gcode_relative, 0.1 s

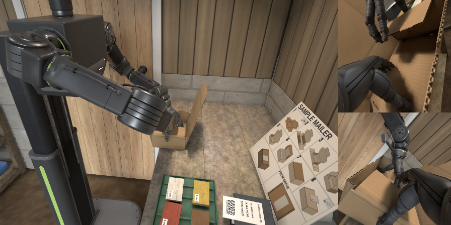R 381 125 895, 2 32 -95, 5 95 32, 81, tips 13 -19 100, 17 93 103, 3 93 104, -10 94 100, -23 91 83. L 382 237 833, 3 -2 -100, -79 61 -3, 81, tips 13 10 103, 18 -89 104, 3 -90 105, -10 -90 102, -24 -88 86. Base. Camera 465 -686 1440, -9 87 -48, 99 11 2

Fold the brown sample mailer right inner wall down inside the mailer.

T1 G91 G1 X-1.2 Y-1.6 Z4.7 A3.4 B-0.2 C-0.2 S80.6
T1 M100 (thumb) -0.8 1.4 0.2
T2 G91 G1 X0.0 Y0.0 Z0.0 A0.0 B0.0 C0.0 S72.1
